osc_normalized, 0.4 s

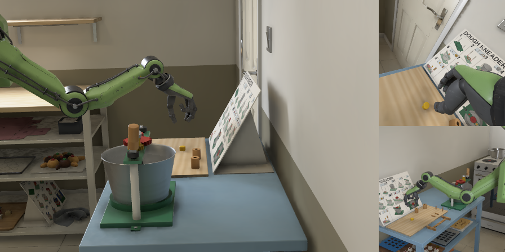R 694 -56 126, 1 0 -100, 97 26 0, 34, tips 15 22 124, 24 71 126, 6 72 126, -10 40 66. Base. Camera 375 -1943 571, 18 95 -24, 98 -19 -3

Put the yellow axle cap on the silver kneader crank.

[0.001, 0.000, -0.346, -0.001, 0.005, -0.013, 0.28, 0.000, 0.000, 0.000, 0.000, 0.000, 0.000, 0.000, 0.000, 0.000, 0.000, 0.000, 0.000, 0.000, 0.000, 0.000]
